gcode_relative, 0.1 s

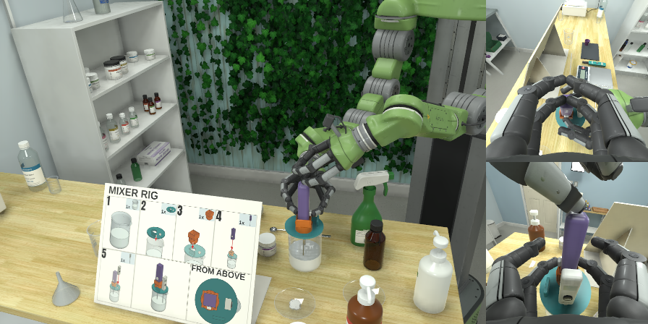R 795 23 196, 78 59 -21, 62 -77 13, 69, tips 19 -41 146, 18 45 145, -18 21 146, -18 -21 146. L 801 15 287, 53 -64 -56, -77 -63 -1, 0, tips 18 5 146, 18 -8 146, -18 -7 145, -18 6 145. Base. Camera 1424 572 769, -56 -69 -47, -75 66 -7

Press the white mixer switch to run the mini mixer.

T1 G91 G1 X0.0 Y0.0 Z0.0 A0.0 B0.0 C0.0 S69.8
T2 G91 G1 X0.0 Y0.0 Z0.0 A0.0 B0.0 C0.0 S0.1
